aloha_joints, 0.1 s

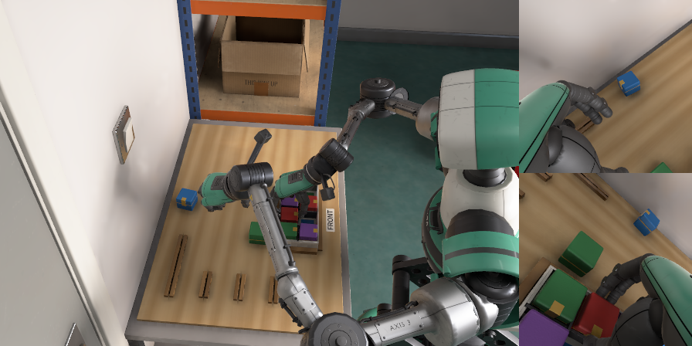R joints 83 46 -75 129 46 -87 71, 462 -65 52, -1 -1 -100, 99 15 -2, 43, tips 15 14 124, 24 72 126, 6 72 125, -10 43 56, -22 42 51. L joints 99 40 -71 97 77 -72 56, 582 40 184, -13 -34 -93, -98 16 7, 60, tips 15 -9 125, 24 -84 126, 7 -84 125, -10 -40 66, -22 -39 59. Torso joints 180. Base. Camera 345 778 1016, 16 -70 -70, -97 -23 1
[1.734, 0.691, -1.240, 1.698, 1.346, -1.250, 0.981, 0.62, 0.015, -0.009, 0.125, 0.024, -0.084, 0.126, 0.007, -0.084, 0.125, -0.010, -0.040, 0.066, -0.022, -0.039, 0.059, 1.440, 0.797, -1.313, 2.255, 0.795, -1.526, 1.232, 0.45, 0.015, 0.014, 0.124, 0.024, 0.072, 0.126, 0.006, 0.072, 0.125, -0.010, 0.043, 0.056, -0.022, 0.042, 0.051, 0.180, 0.000, 0.000, 0.000]

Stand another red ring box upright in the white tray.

[1.734, 0.691, -1.240, 1.699, 1.346, -1.250, 0.981, 0.62, 0.015, -0.008, 0.125, 0.024, -0.084, 0.126, 0.007, -0.084, 0.125, -0.010, -0.040, 0.066, -0.021, -0.039, 0.059, 1.440, 0.797, -1.312, 2.254, 0.796, -1.525, 1.232, 0.49, 0.015, 0.013, 0.124, 0.024, 0.075, 0.126, 0.006, 0.074, 0.125, -0.011, 0.042, 0.056, -0.021, 0.041, 0.051, 0.180, 0.000, 0.000, 0.000]
